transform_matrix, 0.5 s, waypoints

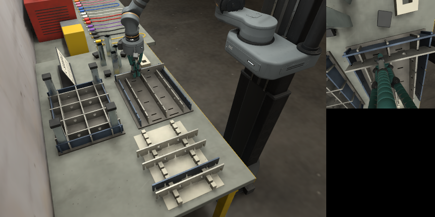R 507 -291 53, 0 0 -100, -87 -50 0, 11. Base. Camera 806 684 783, -30 -65 -70, -91 42 0
matrix: 0.497 -0.868 -0.003 0.507 -0.868 -0.497 -0.003 -0.291 0.001 0.004 -1.000 0.053; gripper: 0.011
base: 0.000 0.000 0.000

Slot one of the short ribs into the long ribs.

matrix: 0.498 -0.867 -0.005 0.507 -0.867 -0.498 -0.004 -0.291 0.001 0.007 -1.000 0.032; gripper: 0.000
